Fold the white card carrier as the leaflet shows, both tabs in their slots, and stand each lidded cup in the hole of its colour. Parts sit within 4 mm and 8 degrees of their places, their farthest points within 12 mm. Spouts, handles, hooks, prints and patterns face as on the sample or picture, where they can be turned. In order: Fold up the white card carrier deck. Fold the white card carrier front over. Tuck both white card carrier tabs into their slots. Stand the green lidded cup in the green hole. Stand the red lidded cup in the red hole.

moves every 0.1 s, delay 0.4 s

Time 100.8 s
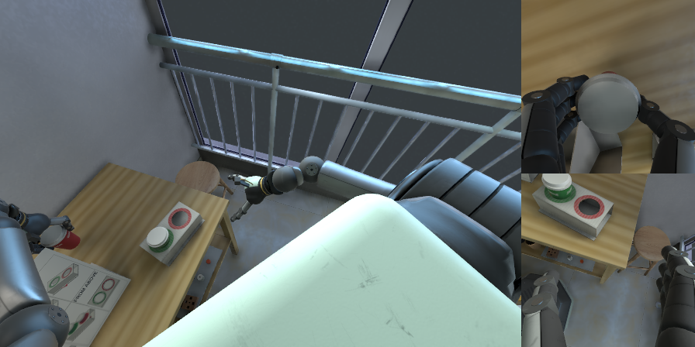C556 R477671340430571513499481598126t500425645i523574647m500574647r477574647e596617298 L331677312491599508570500571061t500540645i523468647m500461647r477470647e403613246

L545488508501512500500
L549489501500512500500
L552488497500513500500
L553489494500514499500
L552490494500514499500
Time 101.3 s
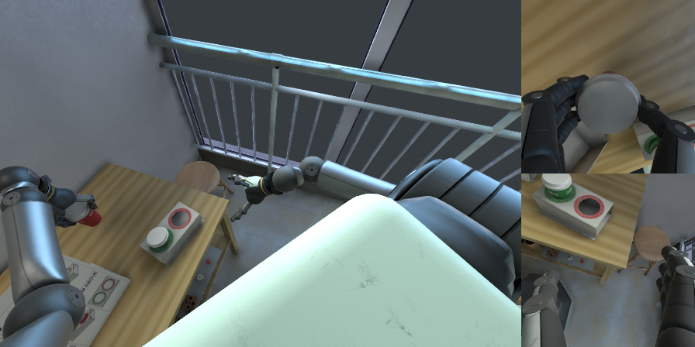C556 R477671340430571513499482598126t500425645i523574647m500574647r477574647e596616298 L350671326493599511584500554061t500540645i523468647m500461647r477470647e412617248

L551493493500513499500
L552495491500513499500
L552496489500514500500e529512488
L551497488500514500500
L547499488499512499500
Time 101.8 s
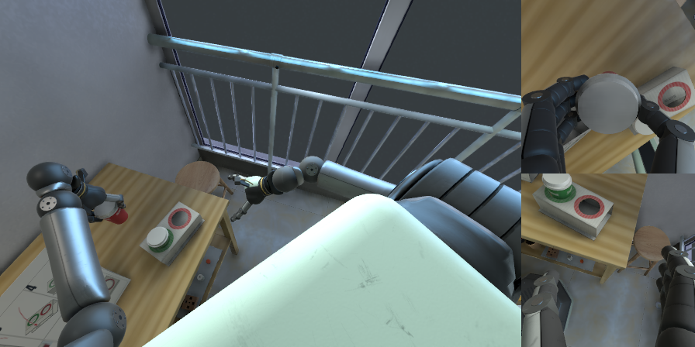C556 R477671340430571513499481598126t500425645i523574647m500574647r477574647e596617298 L377665325496599512595500532061t500540645i523468647m500461647r477470647e427628241

L541499489499511499500
L530499493500509500500
L519499495500505500500
L509499496500502499500
L502499498500501499500
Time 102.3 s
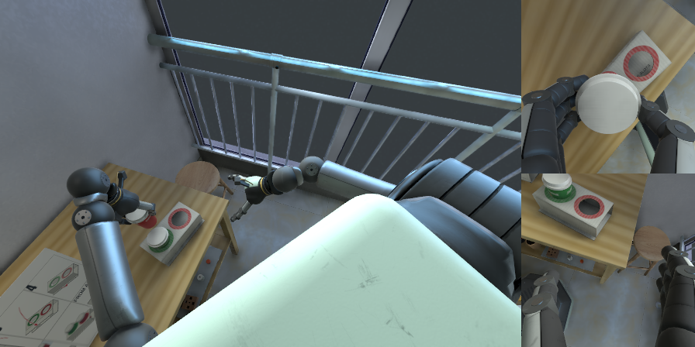C556 R477672340430571513499481598126t500425645i523574647m500574647r477574647e596617299 L404664319499599512600500508061t500540645i523468647m500461647r477470647e441634233

hold
hold
hold
hold
hold
